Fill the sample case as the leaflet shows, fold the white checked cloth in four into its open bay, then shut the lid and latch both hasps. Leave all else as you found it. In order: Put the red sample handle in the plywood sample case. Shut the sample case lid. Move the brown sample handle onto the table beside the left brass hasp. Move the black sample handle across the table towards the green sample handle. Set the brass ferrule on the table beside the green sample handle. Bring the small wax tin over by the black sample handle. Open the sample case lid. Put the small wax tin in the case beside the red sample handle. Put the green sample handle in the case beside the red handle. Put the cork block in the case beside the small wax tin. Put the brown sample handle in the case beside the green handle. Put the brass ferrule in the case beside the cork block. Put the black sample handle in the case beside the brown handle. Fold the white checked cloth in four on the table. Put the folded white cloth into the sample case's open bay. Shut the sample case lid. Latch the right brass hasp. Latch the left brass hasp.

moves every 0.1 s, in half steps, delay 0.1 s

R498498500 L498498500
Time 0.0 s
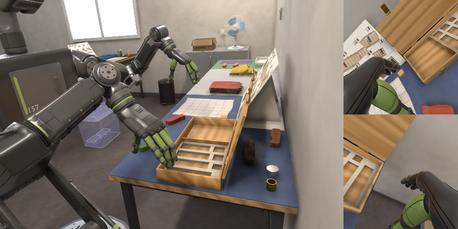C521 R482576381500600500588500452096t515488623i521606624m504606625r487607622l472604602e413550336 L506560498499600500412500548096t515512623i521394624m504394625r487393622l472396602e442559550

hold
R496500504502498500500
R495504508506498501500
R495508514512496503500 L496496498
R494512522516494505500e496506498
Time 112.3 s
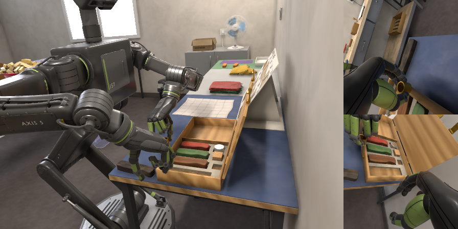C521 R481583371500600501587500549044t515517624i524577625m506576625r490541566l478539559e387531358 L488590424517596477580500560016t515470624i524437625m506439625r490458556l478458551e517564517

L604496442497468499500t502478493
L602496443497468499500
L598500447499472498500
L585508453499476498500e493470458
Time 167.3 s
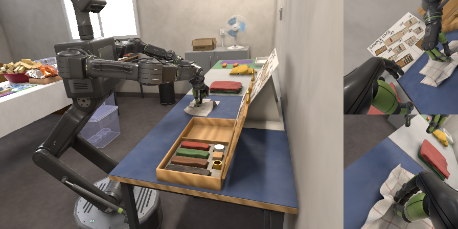C521 R527605547500600501531499595000t514535624i523550625m505549626r490540559l479541553e476541466 L524583596536587465439550561060t515491624i524415625m506416625r490460566l479461560e432534666

R492428499l500501498
R497412494500502500500r500501498
R501406490r499501499e503446492
R504404487498504500500r499501499e499444496
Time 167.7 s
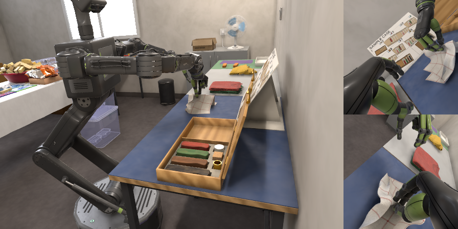C521 R526589547500600501532499595000t514535624i523550625m505549626r490541557l478541551e476534463 L524582596536587465439550561060t515491624i524415625m506416625r490460566l479461560e432534666

R509408475498504500500r499502499e497448492
R515418460498504500500
R524438438
R530462423
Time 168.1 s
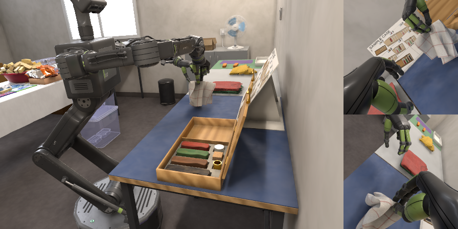C521 R529571540501600500534500594000t514535624i523550625m505549626r490543556l478542551e475523460 L524583596536587465439550561060t515491624i524415625m506416625r490460566l479461560e432534666

R535482413
R535492411
R535496411e491504475
R533498411
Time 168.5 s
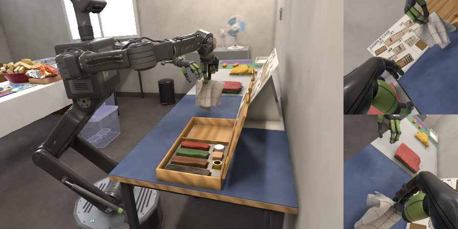C521 R537568522500600500534500594000t514535624i523550625m505549626r490543556l478542551e473524453 L524582596535587465439550561060t515491624i524415625m506416625r490460566l479461560e432534666

R524500410504502497500
R512510410506502497500
R498518409510502497500
R486522413512502496500e461526437
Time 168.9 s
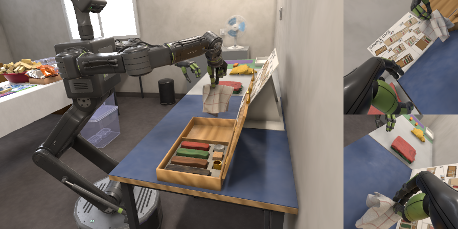C521 R542569503502600503535496594000t514535624i523550625m505549626r490543556l478542551e469527445 L524582596536587465439550561060t515491624i524415625m506416625r490460566l479461560e432534666

R477528416513504494500e459528433
R473530421515504494500e451532434
R474532427517504494500
R475532433517502494500
